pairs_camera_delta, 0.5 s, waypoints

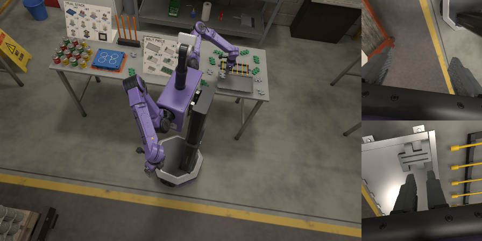R 391 -416 1925, -6 50 86, 12 -85 51, 20. L -134 248 1201, -7 50 86, 62 -65 43, 94. Base. Camera 1525, 7 -50 -86

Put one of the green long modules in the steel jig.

R: position x=+1 y=-6 z=-9 rotation rx=+0.0 ry=-0.1 rz=+0.1 | L: position x=+0 y=+0 z=+0 | base forward=+0 left=+0 turn_left=+0.0
